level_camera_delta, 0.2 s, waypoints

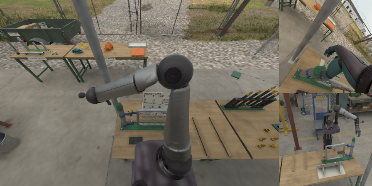R -199 536 392, 7 100 6, 5 -6 100, 61, tips 15 9 124, 23 85 126, 6 85 125, -10 41 66, -22 39 60. Base. Head 0 50. Camera 1814, 0 77 64, 100 0 0

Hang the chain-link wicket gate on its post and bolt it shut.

R456483501500484500499t500500500i500500500m500500500r500500500l500500500 B500500500 E500500
